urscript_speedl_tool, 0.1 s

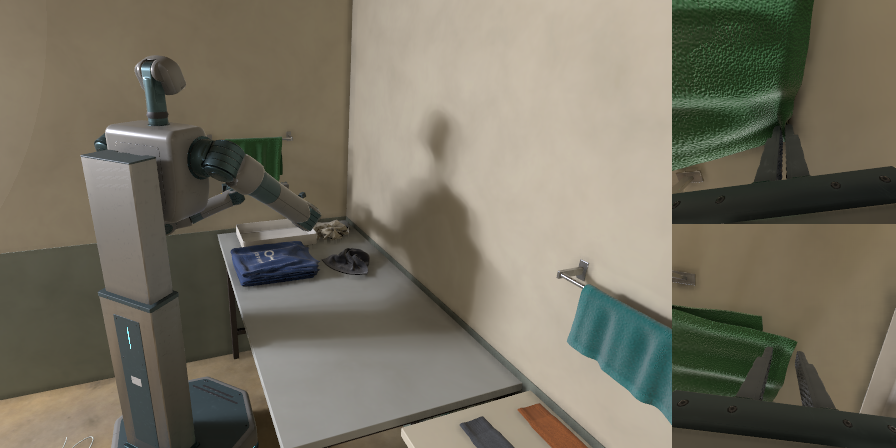R -292 638 2156, -36 0 93, 0 100 0, 37. L -542 594 2177, -36 -8 93, -3 100 7, 6. Base. Camera 900, 1 36 93, 100 -2 0

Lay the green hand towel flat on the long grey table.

speedl(in_tool([-0.002, -0.012, 0.095, 0.00, 0.00, 0.00]), a=5) # right
rq_move(181) # right
speedl(in_tool([0.000, 0.000, 0.000, 0.00, 0.00, 0.00]), a=5) # left
rq_move(240) # left
set_base([0.000, 0.000, 0.00])
